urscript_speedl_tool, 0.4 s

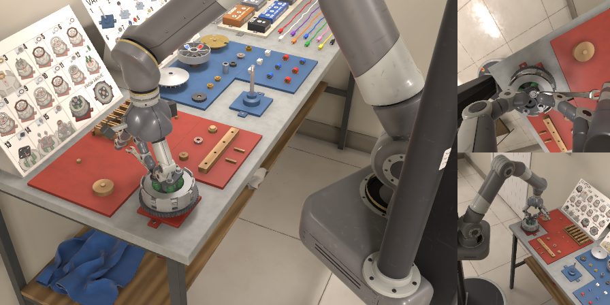R -156 749 896, 4 100 -6, -55 8 83, 14, tips 0 -20 158, 30 125 157, 0 18 160, -30 125 157. Base. Camera 862, 0 61 79, 100 -1 0

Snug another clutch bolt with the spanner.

speedl(in_tool([0.000, 0.001, 0.008, 0.01, 0.00, 0.01]), a=5)
rq_move(255)
set_thumb([0.000, 0.012, 0.000])
set_index([0.000, 0.000, 0.000])
set_middle([0.000, -0.014, 0.000])
set_ring([0.000, 0.000, 0.000])
set_base([0.000, 0.000, 0.000])
